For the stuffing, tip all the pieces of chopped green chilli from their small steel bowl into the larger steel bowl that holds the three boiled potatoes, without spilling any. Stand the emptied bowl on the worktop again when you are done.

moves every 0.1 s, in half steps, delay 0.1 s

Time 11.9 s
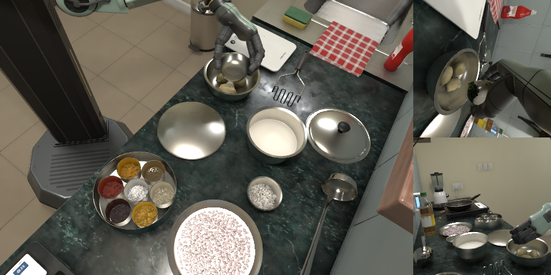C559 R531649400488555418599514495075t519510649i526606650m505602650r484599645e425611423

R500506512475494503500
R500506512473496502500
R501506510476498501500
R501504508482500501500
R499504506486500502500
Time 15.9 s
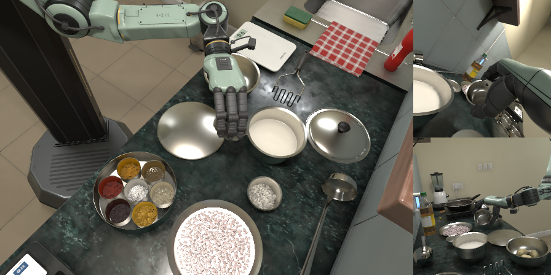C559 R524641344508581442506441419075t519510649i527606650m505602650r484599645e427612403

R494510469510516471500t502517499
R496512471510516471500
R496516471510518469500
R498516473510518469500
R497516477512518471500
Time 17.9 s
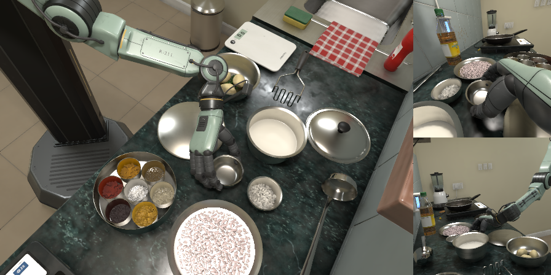C559 R524669326547574452438489422075t520510649i527606650m505602650r484599645e433606393

Rt500499500i500501500m500501500
Rr500501500
R500500500i500501500m500501500r500502500
Rt500499500i500501500m500501500
Rt500498500i500503500m500503500r500504500
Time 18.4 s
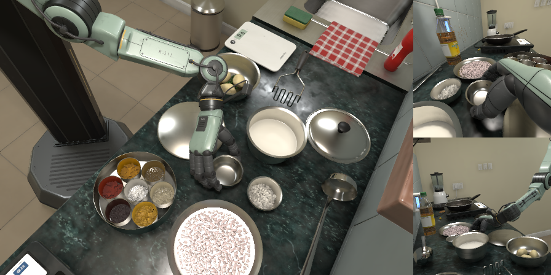C559 R524669326547574452438489422079t520508648i527608650m505603650r484600645e433606393

Rt500492500i500507500m500507500r500509500
Rt500490500i500509500m500510500r500513500
Rt500491500i500508500m500510500r500513500
Ri500504500
Ri500499500r500503500
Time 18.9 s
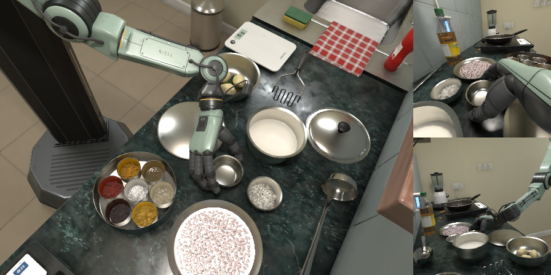C559 R524669326547574452438489422100t520497649i527618650m505614650r484614646e433606393

R500498500
R498492502i500498500
R495482503
R495468505
R491452509
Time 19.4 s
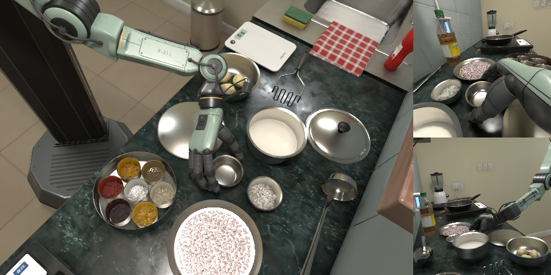C559 R524668327547574452438489422102t520496649i527617650m505617650r484617646e431607393

R486442514
R481434518
R477428521
R474428525
R472430528
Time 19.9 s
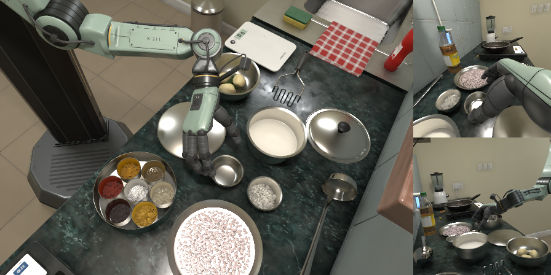C559 R519651331547574452438489422102t520496649i527616650m505617650r484617646e423615396

R472436528
R479454521
R488472514
R495488507
hold
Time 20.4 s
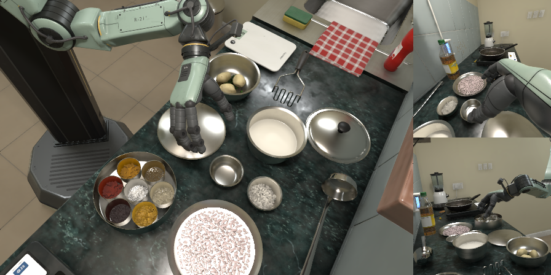C559 R513636337547574452438489422102t520496649i527616650m505617650r484617646e418618399

hold
hold
hold
hold
hold
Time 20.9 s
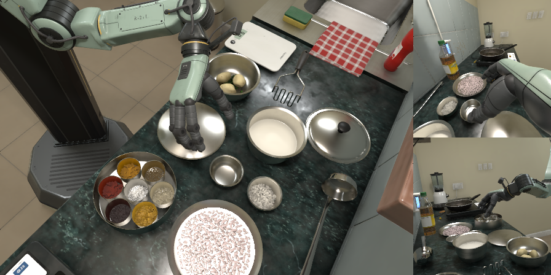C559 R513636338547574452438489422102t520496649i527616650m505617650r484617646e418618399

hold
hold
hold
hold
hold
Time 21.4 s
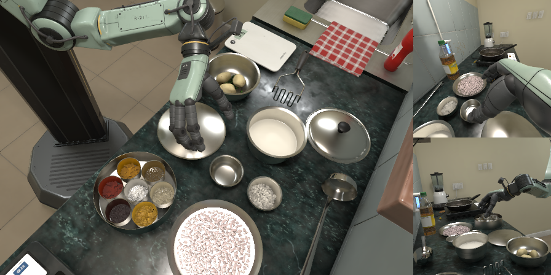C559 R513636338547574452438489422102t520496649i527616650m505617650r484617646e418618399

done
